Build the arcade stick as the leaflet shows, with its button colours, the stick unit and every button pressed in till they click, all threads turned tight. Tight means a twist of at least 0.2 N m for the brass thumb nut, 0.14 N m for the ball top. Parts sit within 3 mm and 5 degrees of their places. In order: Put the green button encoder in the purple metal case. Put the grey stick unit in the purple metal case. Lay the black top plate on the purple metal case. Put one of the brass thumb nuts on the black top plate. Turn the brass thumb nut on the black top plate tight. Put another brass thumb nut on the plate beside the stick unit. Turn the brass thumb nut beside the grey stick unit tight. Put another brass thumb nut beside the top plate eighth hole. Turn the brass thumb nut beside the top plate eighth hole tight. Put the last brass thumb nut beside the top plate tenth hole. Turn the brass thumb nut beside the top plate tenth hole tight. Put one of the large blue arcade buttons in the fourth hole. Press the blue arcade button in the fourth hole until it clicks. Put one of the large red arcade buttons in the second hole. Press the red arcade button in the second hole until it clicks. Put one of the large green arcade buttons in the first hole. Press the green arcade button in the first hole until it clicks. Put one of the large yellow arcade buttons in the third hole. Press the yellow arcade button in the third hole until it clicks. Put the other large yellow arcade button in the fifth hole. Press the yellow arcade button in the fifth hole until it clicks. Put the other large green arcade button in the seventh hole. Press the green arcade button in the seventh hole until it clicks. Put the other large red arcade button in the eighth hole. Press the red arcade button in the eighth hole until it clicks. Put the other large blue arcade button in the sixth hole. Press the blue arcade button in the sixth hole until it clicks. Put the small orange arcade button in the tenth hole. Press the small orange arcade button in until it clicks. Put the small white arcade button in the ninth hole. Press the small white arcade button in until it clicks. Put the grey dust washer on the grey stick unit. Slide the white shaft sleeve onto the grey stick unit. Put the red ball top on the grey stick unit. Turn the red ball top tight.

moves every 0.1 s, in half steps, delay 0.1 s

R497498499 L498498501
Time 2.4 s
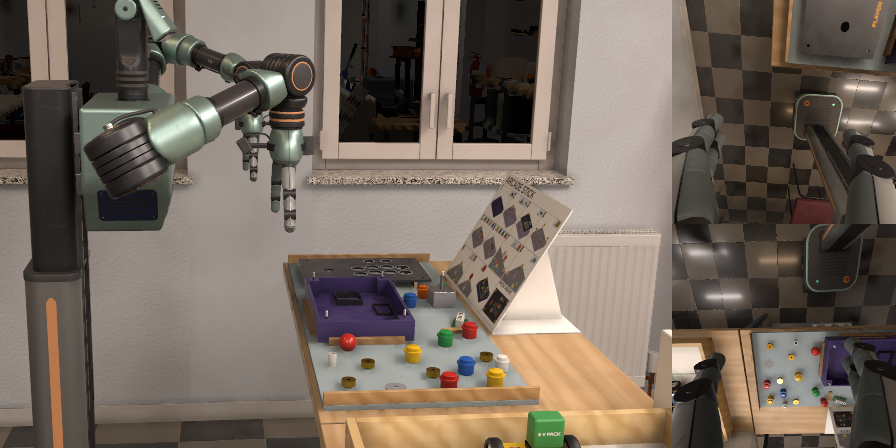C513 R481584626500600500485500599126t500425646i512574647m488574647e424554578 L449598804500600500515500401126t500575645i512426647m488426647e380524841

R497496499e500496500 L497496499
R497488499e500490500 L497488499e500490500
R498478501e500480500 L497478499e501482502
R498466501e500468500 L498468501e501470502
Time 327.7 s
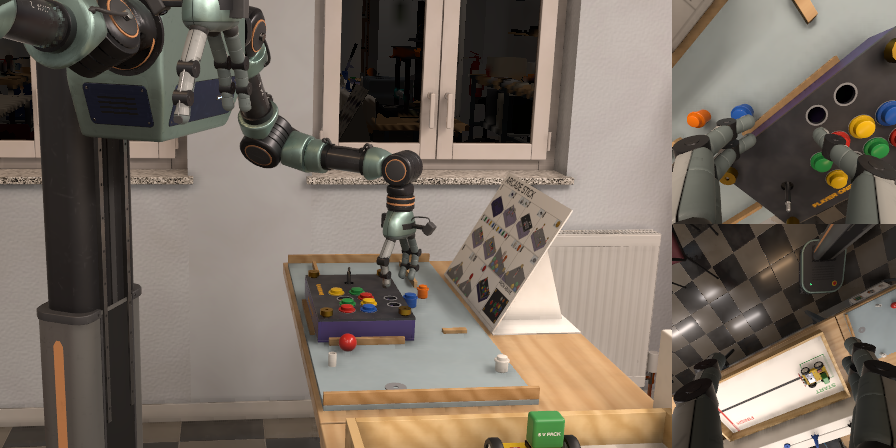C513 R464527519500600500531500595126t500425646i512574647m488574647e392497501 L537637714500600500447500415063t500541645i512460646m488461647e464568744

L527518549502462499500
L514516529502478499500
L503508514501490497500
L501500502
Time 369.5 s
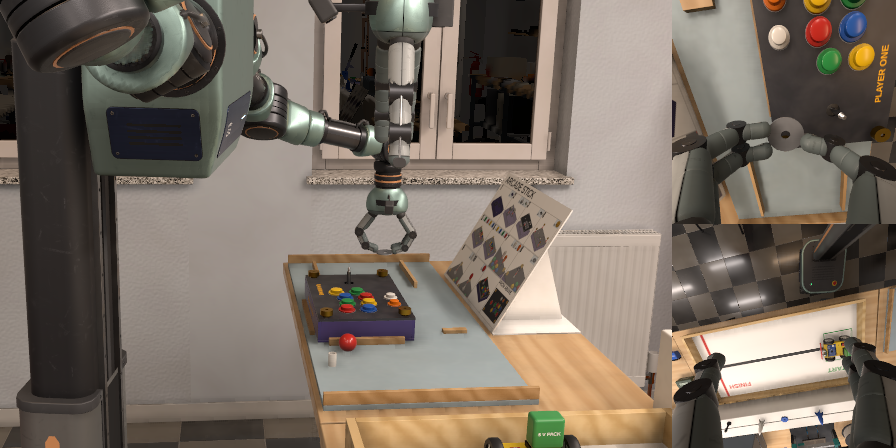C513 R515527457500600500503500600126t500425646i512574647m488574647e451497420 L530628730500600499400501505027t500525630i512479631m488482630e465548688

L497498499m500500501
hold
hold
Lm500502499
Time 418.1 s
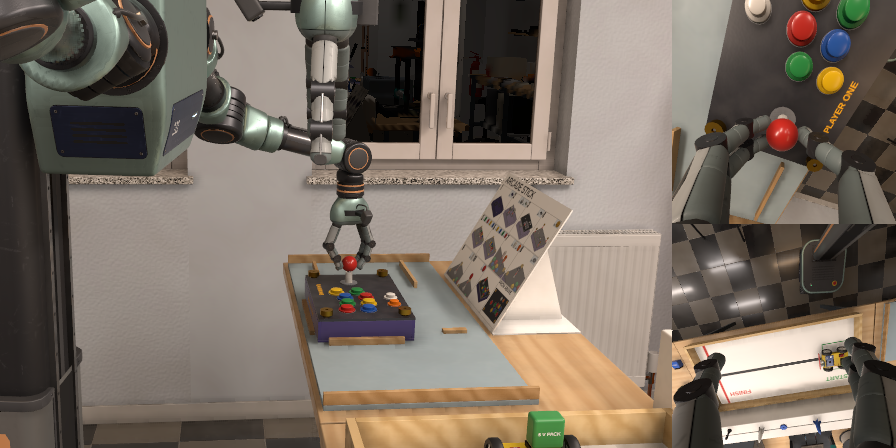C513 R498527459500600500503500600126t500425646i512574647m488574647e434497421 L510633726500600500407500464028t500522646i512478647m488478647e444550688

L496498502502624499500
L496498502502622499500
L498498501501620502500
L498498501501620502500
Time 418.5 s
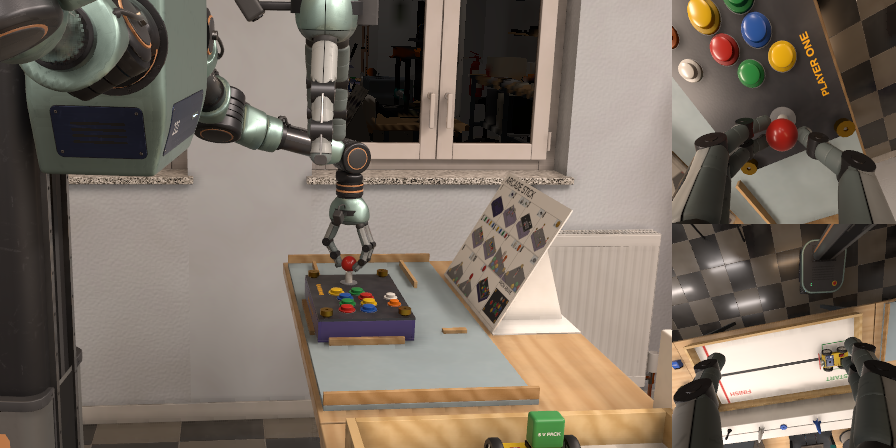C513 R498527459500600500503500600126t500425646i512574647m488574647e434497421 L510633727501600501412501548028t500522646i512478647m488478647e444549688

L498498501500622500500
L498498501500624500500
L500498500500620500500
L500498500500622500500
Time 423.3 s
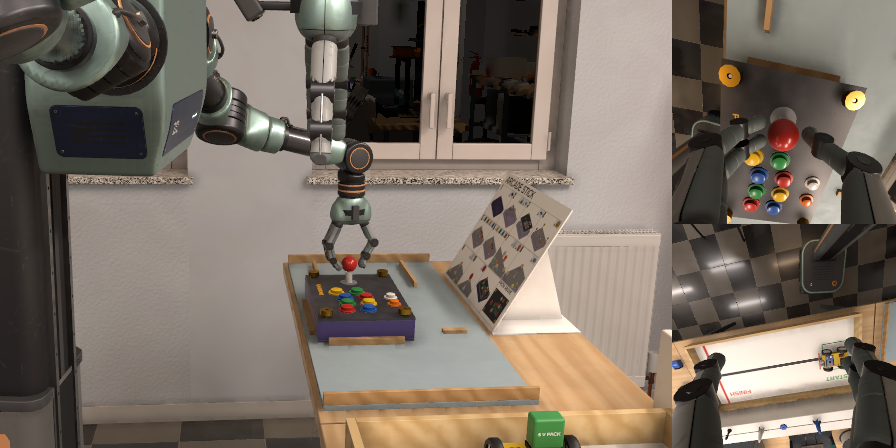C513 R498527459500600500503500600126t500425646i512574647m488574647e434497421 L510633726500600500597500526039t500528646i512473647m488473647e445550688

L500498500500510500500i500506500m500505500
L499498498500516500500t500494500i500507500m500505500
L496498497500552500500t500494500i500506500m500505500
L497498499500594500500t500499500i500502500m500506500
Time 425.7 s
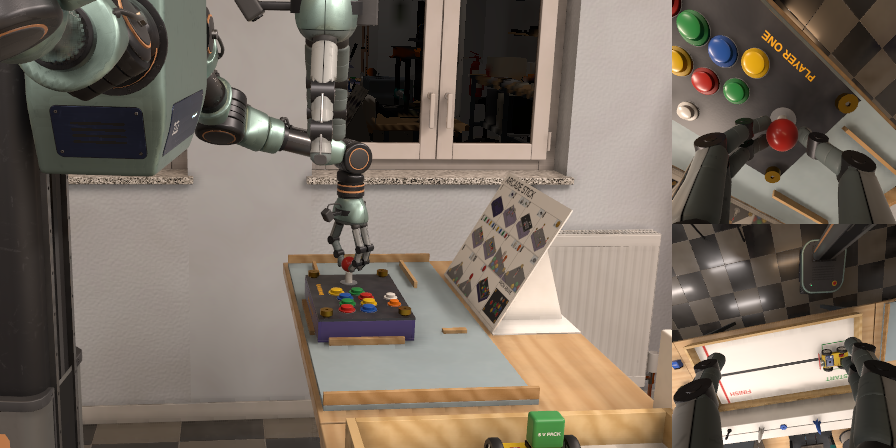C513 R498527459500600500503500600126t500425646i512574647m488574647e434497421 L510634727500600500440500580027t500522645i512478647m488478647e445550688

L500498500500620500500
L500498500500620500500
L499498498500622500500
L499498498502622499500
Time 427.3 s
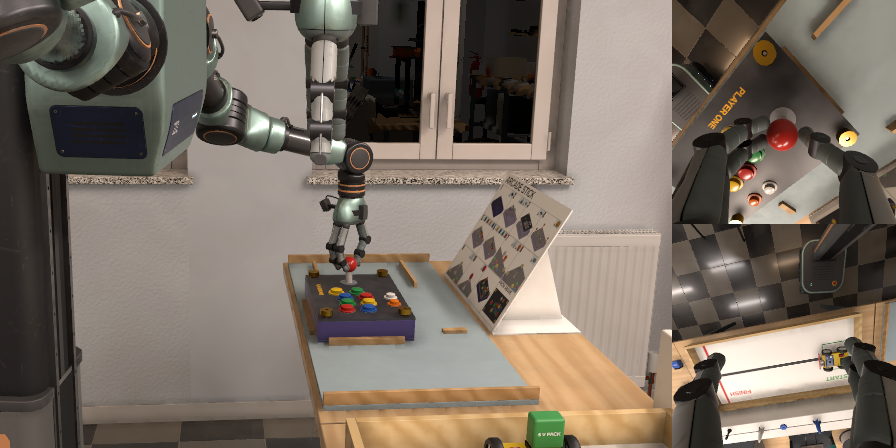C513 R498527459500600500503500600126t500425646i512574647m488574647e434497421 L510633727500600500559500580032t500525646i512476647m488475647e445550688

L497498499500380500500
L496498500500378500500
L496498500500378500500
L495498498499380498500
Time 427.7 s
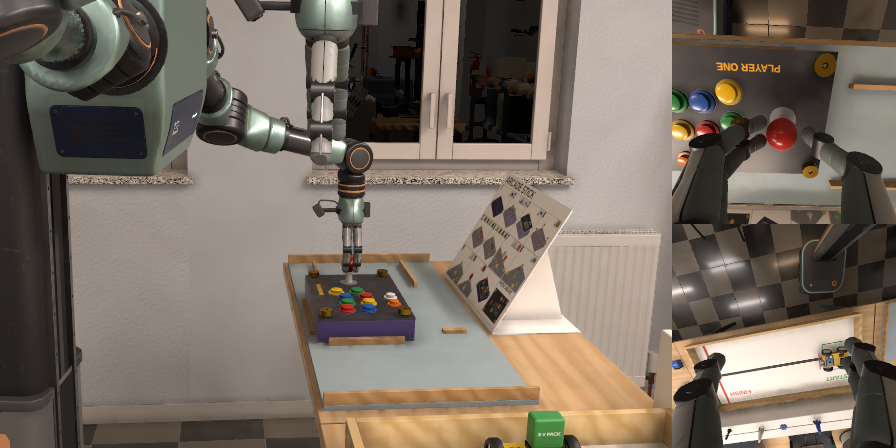C513 R498527459500600500503500600126t500425646i512574647m488574647e434497421 L510633727500600500479500598038t500528646i512474647m488473647e445550688

L496498497499380498500
L496498497500380500500
L499498498500378500500
L498498496500380500500
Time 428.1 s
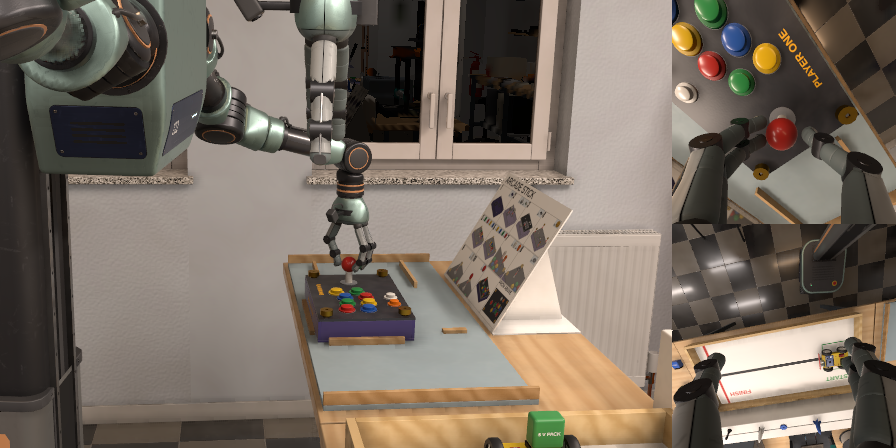C513 R498527459500600500503500600126t500425646i512574647m488574647e434497421 L510633727500600500413500550038t500528646i512473647m488473647e445550688

L498498496500378500500
L496498497500378500500
L497498499500380500500
L499498498500380500500
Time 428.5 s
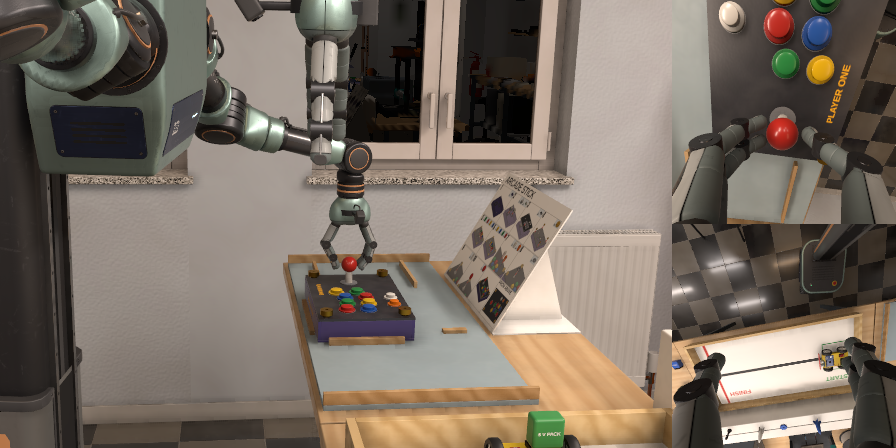C513 R498527459500600500503500600126t500425646i512574647m488574647e434497421 L510633726500600500406500467038t500528646i512473647m488473647e445550688

L499498498500380500500
L499498498502380499500
L499498498502380499500
L499498498499380498500
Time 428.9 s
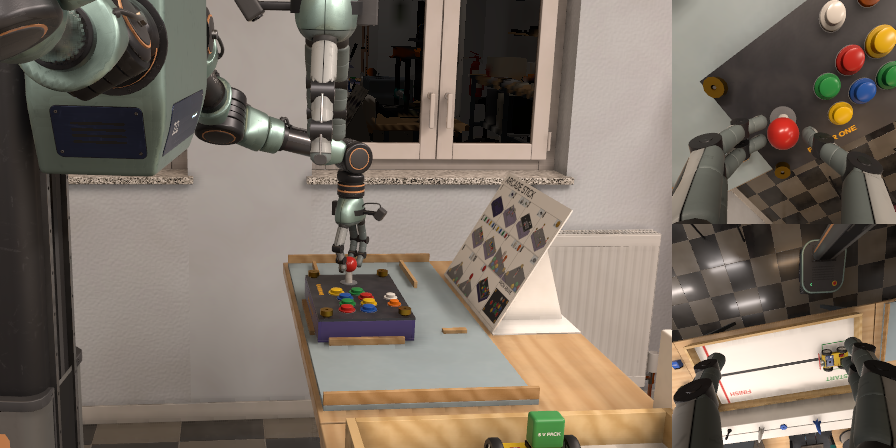C513 R498527459500600500503500600126t500425646i512574647m488574647e434497421 L510633726500600500463500407038t500528646i512473647m488473647e445550688

L499498498499380498500
L500498500500376500500
L500498500500386500500
L499498498500424500500
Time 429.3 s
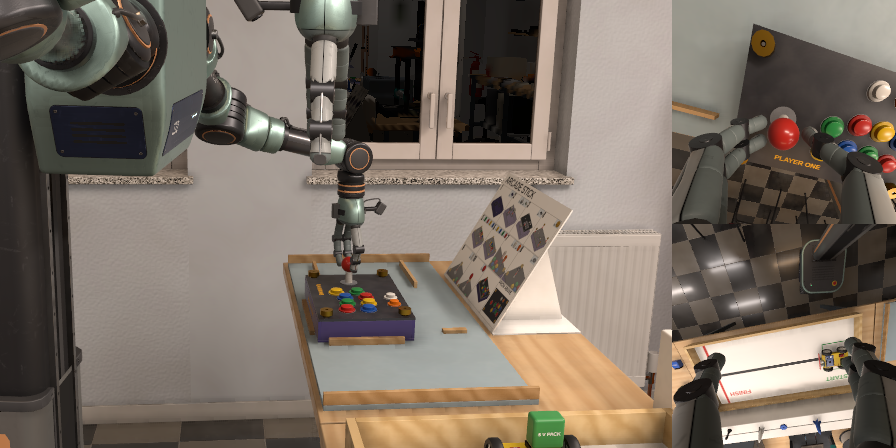C513 R498527459500600500503500600126t500425646i512574647m488574647e434497421 L510633726500600500545500411038t500528646i512473647m488473647e445550688

hold
hold
hold
L498498501500504500500t500494500i500506500m500505500
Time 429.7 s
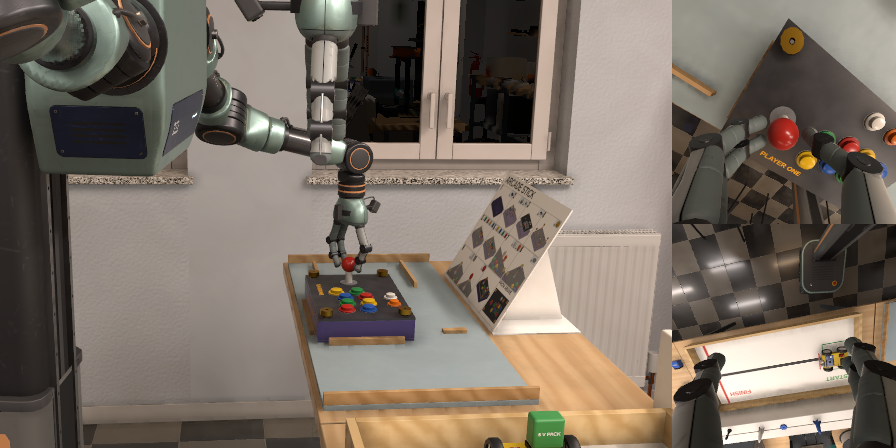C513 R498527459500600500503500600126t500425646i512574647m488574647e434497421 L510633726500600500564500423038t500528646i512473647m488473647e445550688

L498498501500508500500
L497498499500510500500i500506500m500505500
L497498499500518500500t500494500i500506500m500505500
L497498499500552500500t500500499i500501500m500505500
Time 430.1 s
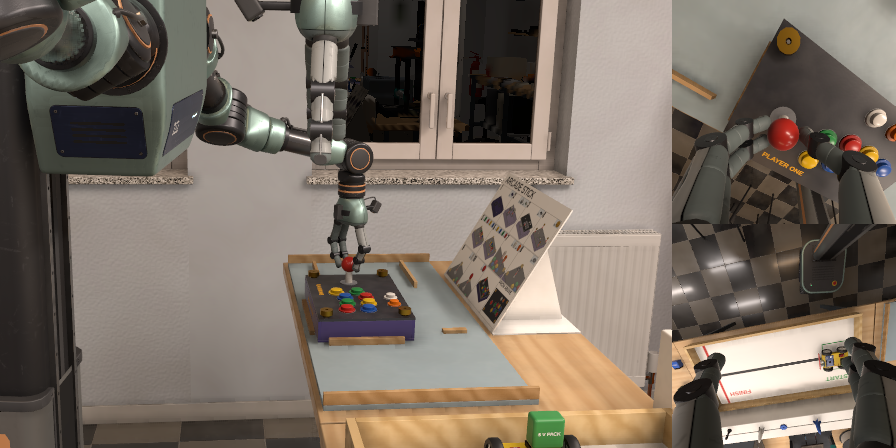C513 R498527459500600500503500600126t500425646i512574647m488574647e434497421 L510633726500600500559500420029t500524646i512478647m488478647e445550688

L496498497500592500500t500497499i500503499m500502499
L496498497500614500500
L497498499500620500500t500496499m500500499
L496498500500620500500
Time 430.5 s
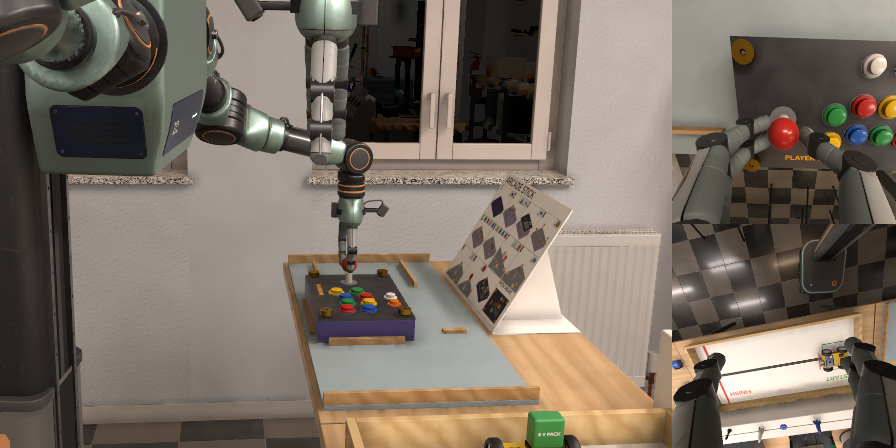C513 R498527459500600500503500600126t500425646i512574647m488574647e434497421 L510633726500600500500500400028t500524646i512478647m488478647e445550688

L496498500500620500500m500501500
L496498500500620500500
L496498500500620500500
L496498500500620500500
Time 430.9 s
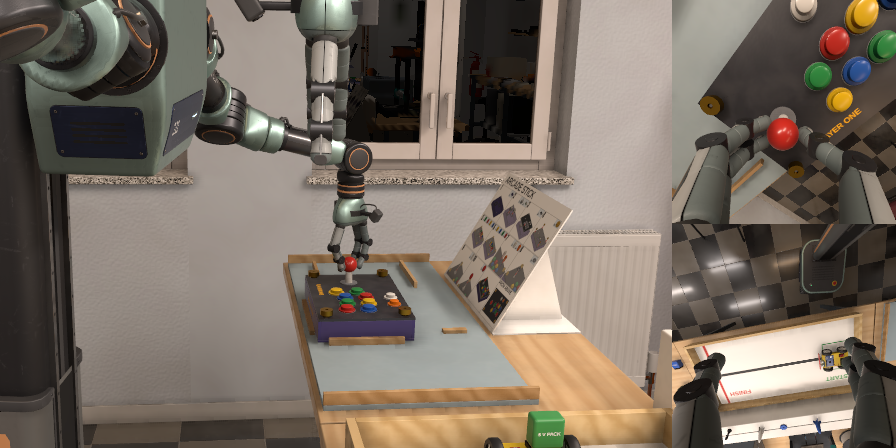C513 R498527459500600500503500600126t500425646i512574647m488574647e434497421 L510633726500600500425500434028t500523646i512478647m488478647e445550688

L496498502500620500500
L497498499500594500500
L497498499500552500500
hold
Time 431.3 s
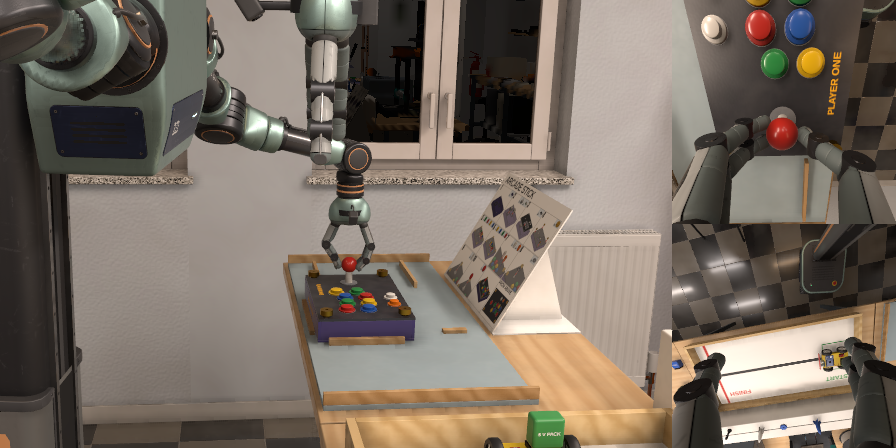C513 R498527459500600500503500600126t500425646i512574647m488574647e434497421 L510634726500600500400500500028t500522645i512478647m488478647e444550688

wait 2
Lt500499500i500502500
L497496499t500501500i500500501m500501500
Lt500502500i500498500m500498500
Lt500503500i500497500m500497500
Lm500497500
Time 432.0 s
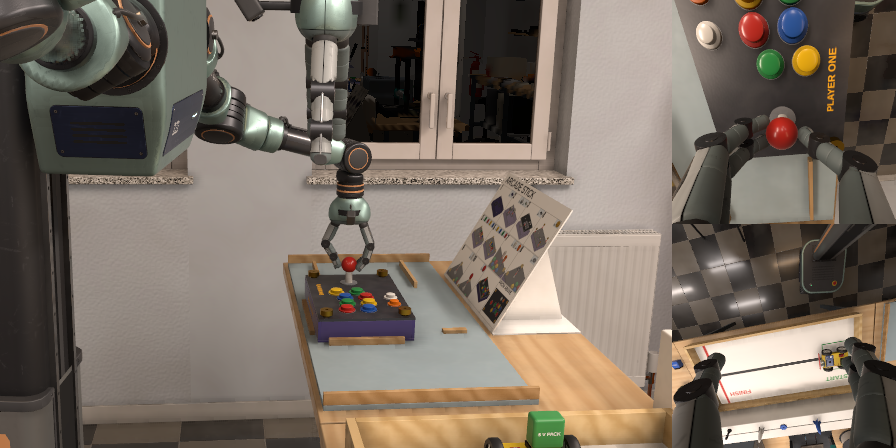C513 R498527459500600500503500600126t500425646i512574647m488574647e434497421 L510633727500600500400500502031t500524646i512476648m488477647e444550688

hold
Li500499499
Li500500499
hold
Li500501500
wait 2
Lt500495500i500506500m500506500
hold
Lt500495500i500506500m500506500
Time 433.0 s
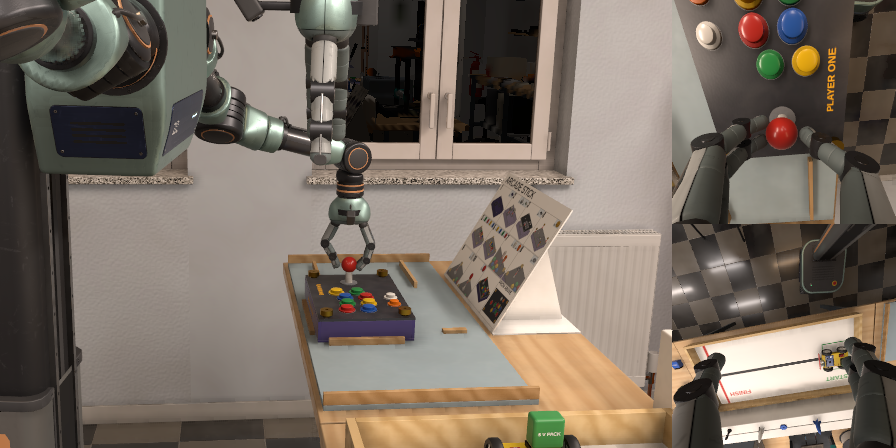C513 R498527459500600500503500600126t500425646i512574647m488574647e434497421 L510633727500600500400500502033t500525646i512476647m488475647e444550688

Lt500499499i500502499m500502499
Lt500492497i500507497m500506497
Lt500486495i500511496m500511496
Lt500482493i500515495m500514495
hold
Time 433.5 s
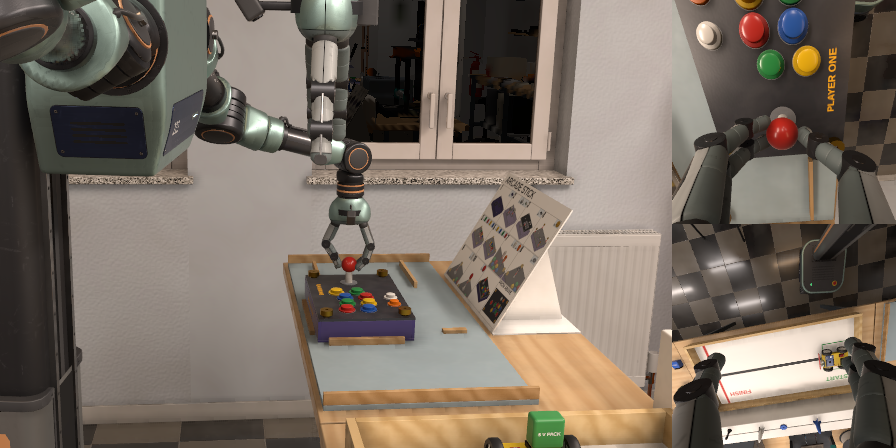C513 R498527459500600500503500600126t500425646i512574647m488574647e434497421 L510634727500600500400500502026t500521645i512478647m488479646e444550688

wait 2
L497496499500504500500
L497496499500510500500
L497496499500516500500
L497496499500518500500
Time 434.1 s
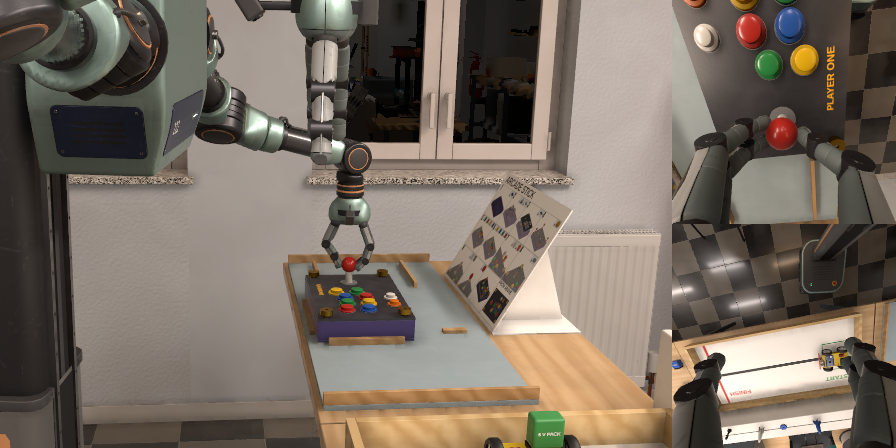C513 R498527459500600500503500600126t500425646i512574647m488574647e434497421 L510634727500600500400500506026t500521645i512478647m488479646e444550688

L497496499500516500500
L496496497500510500500
L496496497500508500500
L496496497500508500500
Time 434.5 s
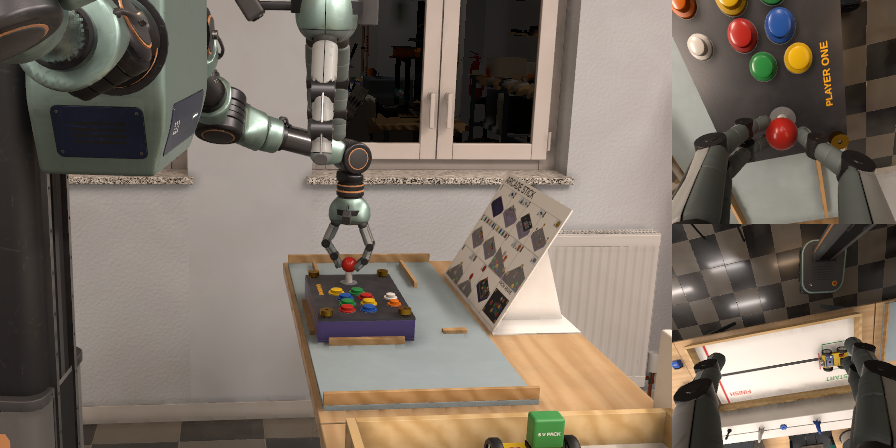C513 R498527459500600500503500600126t500425646i512574647m488574647e434497421 L510634727500600500401500515026t500521645i512478647m488479646e444550688

L496496497500506500500
L496496497500506500500
L496496497500506500500
L496496497500506500500
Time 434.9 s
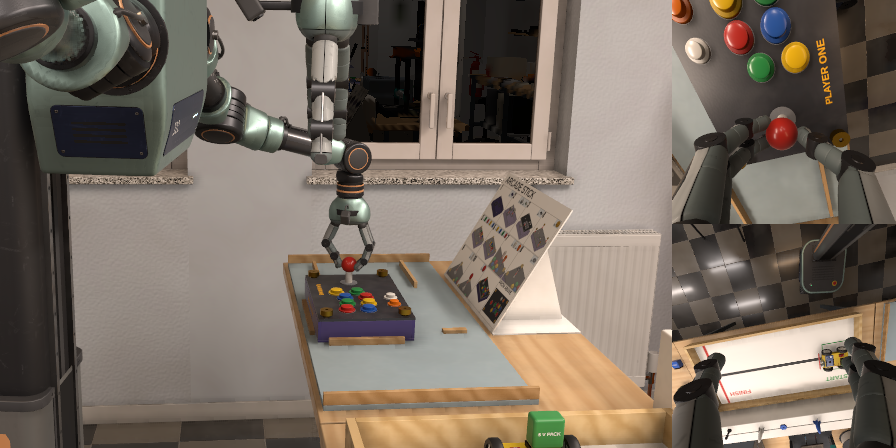C513 R499527459500600500503500600126t500425646i512574647m488574647e434497421 L510634727500600500402500520026t500521645i512478647m488479646e444550688

L496496497500508500500
L496496497500508500500
L496496497500506500500
L496496497500506500500
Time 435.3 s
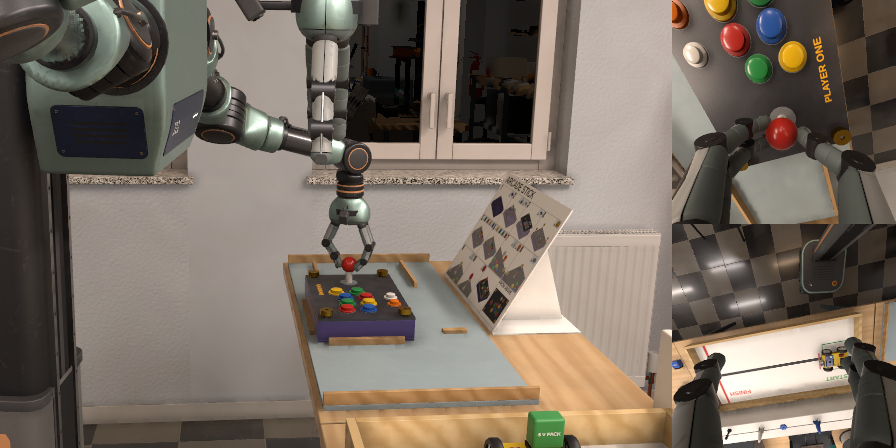C513 R499527459500600500503500600126t500425646i512574647m488574647e434497421 L510634727500600500403500524026t500521645i512478647m488479646e444550688

L496496497500508500500
L496496497500508500500
L496496497500506500500
L496496497500506500500
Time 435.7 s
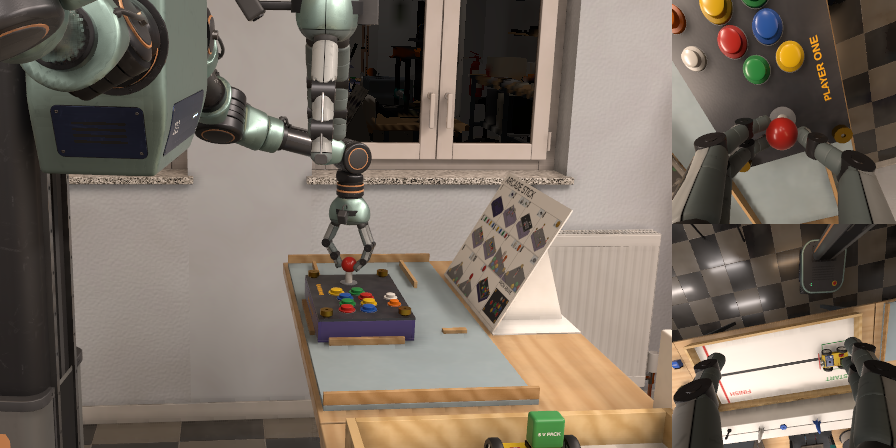C513 R499527459500600500503500600126t500425646i512574647m488574647e434497421 L510634727500600500404500528026t500521645i512478647m488479646e444550688

L496496497500498500500
hold
hold
L497496499500502500500
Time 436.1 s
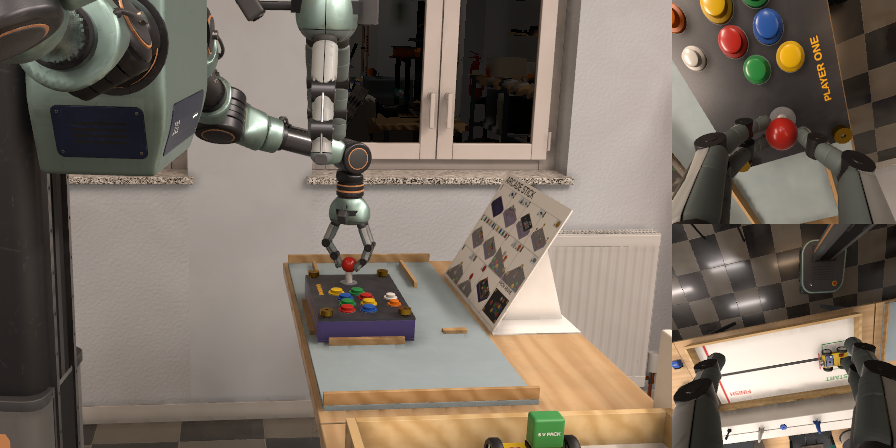C513 R499527459500600500503500600126t500425646i512574647m488574647e434497421 L510634727500600500404500527026t500521645i512478647m488479646e444550688

hold
Lt500490497i500509498m500508498
Lt500498500i500502500m500501500
Lt500501500i500499500m500499500
Lt500502500i500498500m500498500
Lt500503499i500497499m500497499
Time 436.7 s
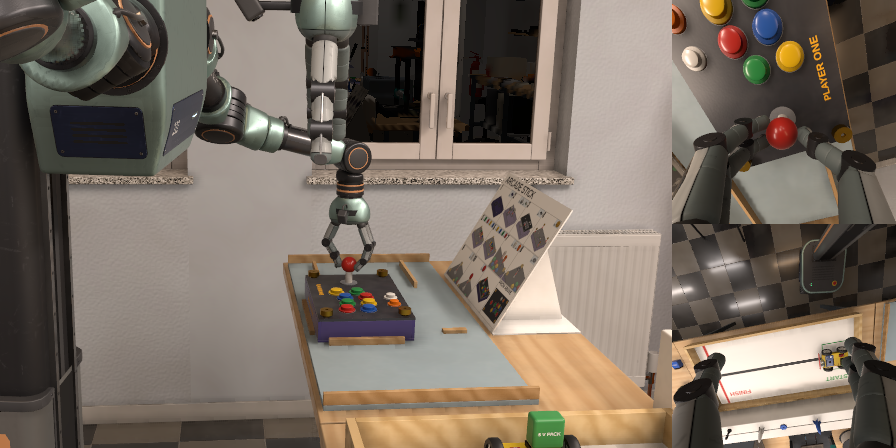C513 R498527459500600500503500600126t500425646i512574647m488574647e434497421 L510633727500600500404500527029t500523646i512476647m488477647e444550688

Lt500506500i500494500m500494500
Lt500515500i500486499m500484499
Lt500519501i500483500m500481500
L499498498t500515500m500485500
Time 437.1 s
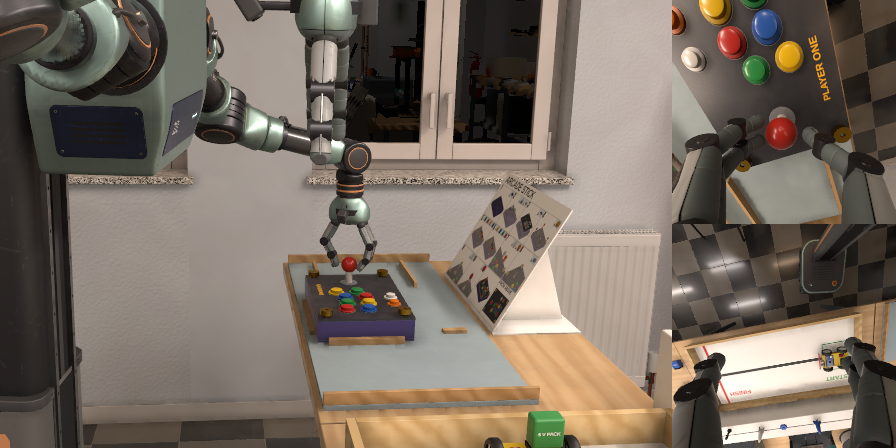C513 R498527459500600500503500600126t500425646i512574647m488574647e434497421 L510633727500600500404500527048t500532645i512468647m488468646e444550688

Lm500493500
hold
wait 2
L497496499
hold
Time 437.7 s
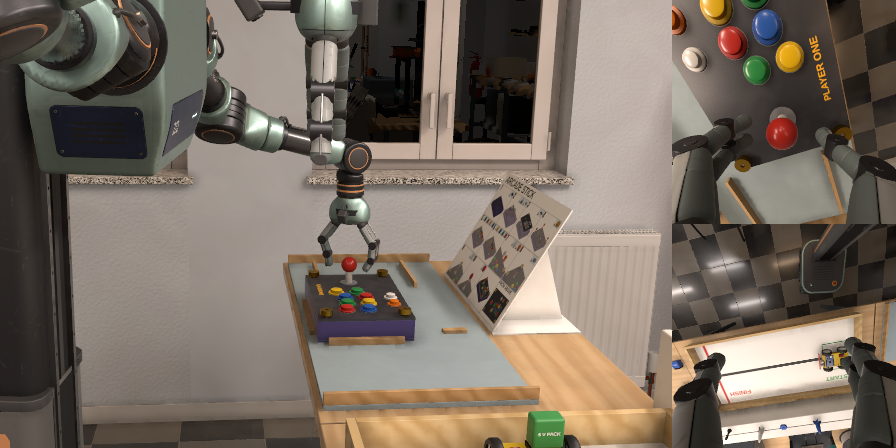C513 R498527459500600500503500600126t500425646i512574647m488574647e434497421 L510633727500600500404500527069t500544645i512457647m488458646e445550688

hold
L499490498
L500470500
L504450500
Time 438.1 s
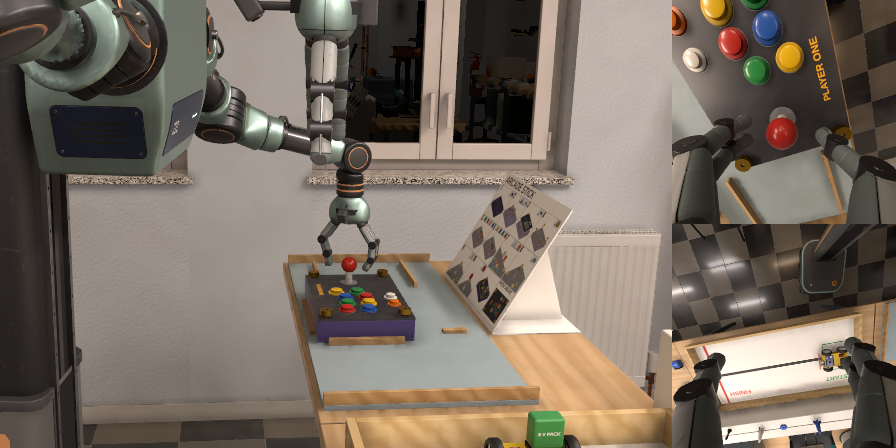C513 R498527459500600500503500600126t500425646i512574647m488574647e434497421 L510633726500600500404500527070t500544645i512457647m488458646e444549688

L514432501
L524430503
L534434504
L536450503
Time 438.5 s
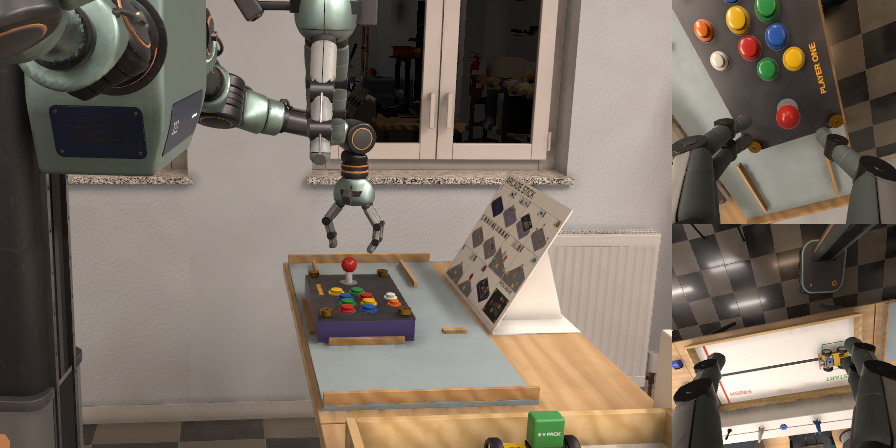C513 R498527459500600500503500600126t500425646i512574647m488574647e434497421 L513621727500600500404500528070t500544645i512457647m488458646e444543692

L530462501
L521474500
L507486501
hold
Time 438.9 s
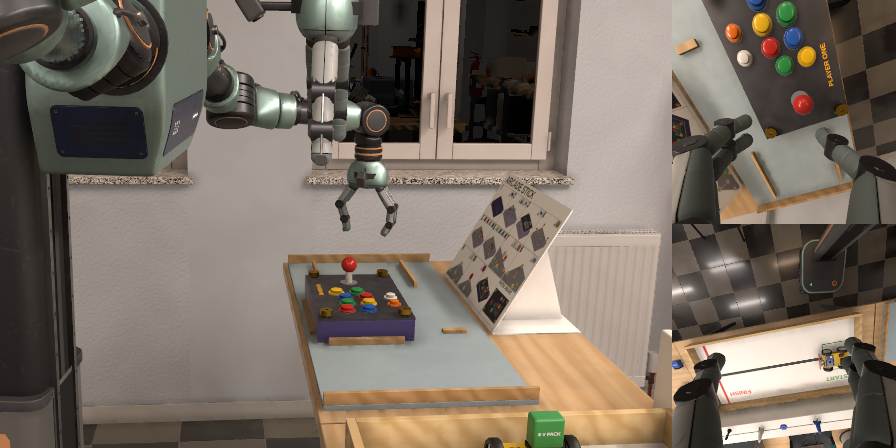C513 R499527459499600500503500600126t500425646i512574647m488574647e434496421 L519613727500600500404500527070t500544645i512457647m488457646e449543691

hold
hold
hold
L499498498
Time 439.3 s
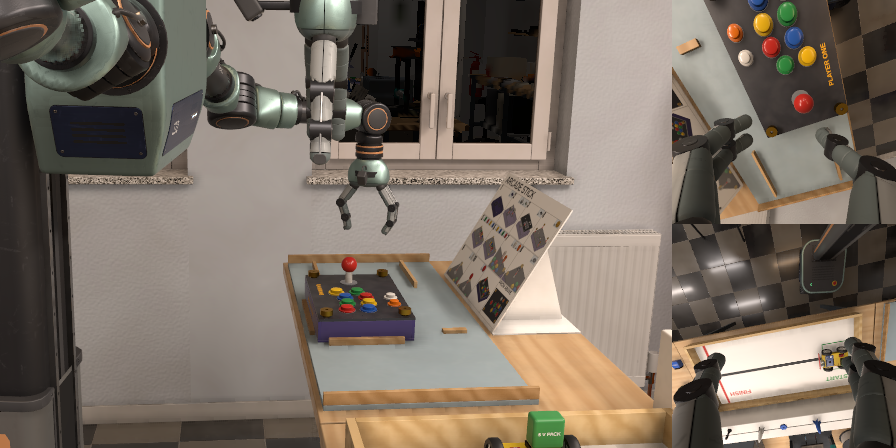C513 R498527459500600500503500600126t500425646i512574647m488574647e434497421 L519613728500600500404500527070t500544645i512457647m488457646e450543691

hold
hold
hold
hold
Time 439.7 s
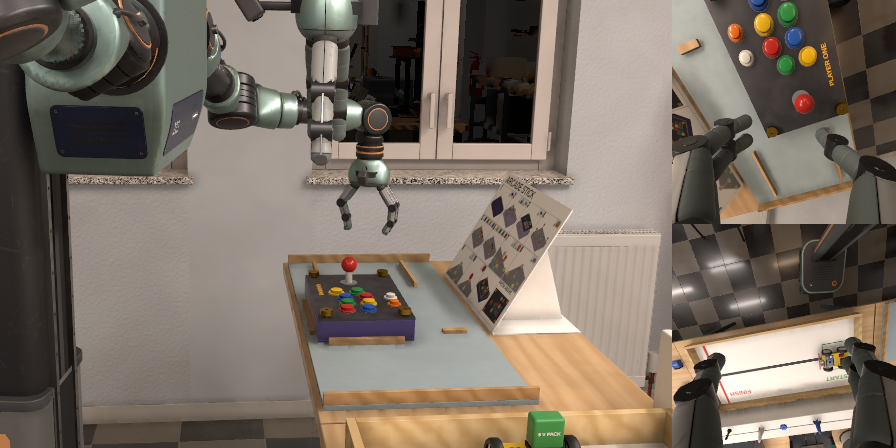C513 R498527459500600500503500600126t500425646i512574647m488574647e434497421 L520613728500600500404500527070t500544645i512457647m488457646e450543691

hold
hold
hold
hold
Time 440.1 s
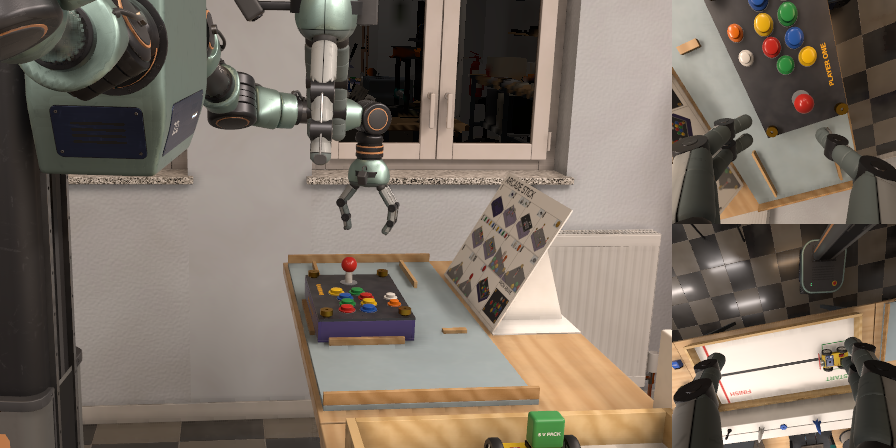C513 R498527459500600500503500600126t500425646i512574647m488574647e434497421 L520613728500600500404500527070t500544645i512457647m488457646e450543691

done
